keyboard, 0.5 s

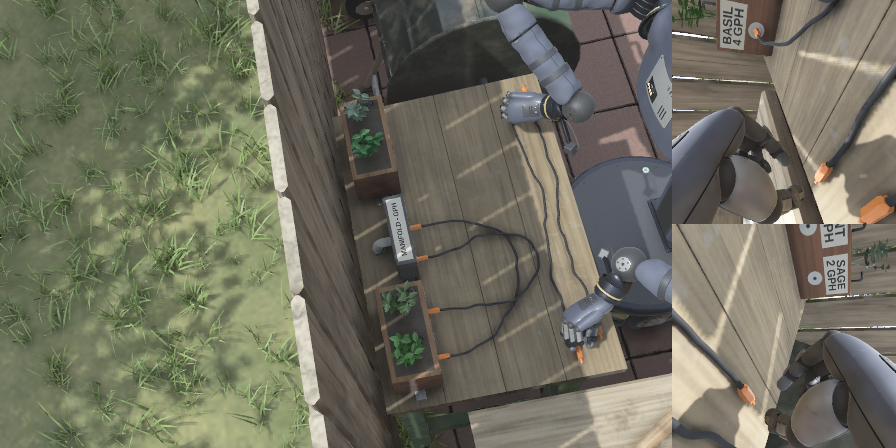R 179 1842 1063, -15 76 63, -99 -6 -16, 11, tips 15 29 124, 15 65 125, 6 44 74, -10 41 66, -22 39 59. L 275 1841 453, 5 76 -64, 99 6 15, 11, tips 15 -28 124, 15 -65 125, 6 -44 74, -10 -40 66, -21 -39 60. Base. Camera 1894, -14 91 39, 99 15 0

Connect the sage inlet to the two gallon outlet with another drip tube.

R> a3 f30 w1 q1 x1 L> d1 f31 s3 e1
